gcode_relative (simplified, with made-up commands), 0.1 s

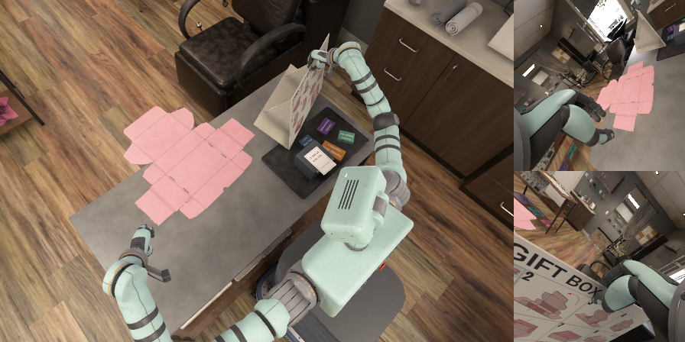R 600 -447 289, 21 2 -98, 98 -3 21, 0, tips 7 35 102, 17 41 104, 4 46 106. L 419 417 343, 14 -10 -98, -80 57 -18, 24, tips 12 -21 105, 18 -57 105, 4 -57 105. Base. Camera 66 400 1252, 31 -34 -89, -68 -73 4

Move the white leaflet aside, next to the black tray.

T1 G91 G1 X-0.1 Y0.6 Z-0.2
T1 M100 (thumb) -3.4 -10.9 4.8
T1 M100 (index) 0.5 7.3 3.9
T1 M100 (middle) 1.8 5.6 2.7
T2 G91 G1 X0.0 Y0.0 Z0.0 A0.0 B0.0 C0.0 S23.6
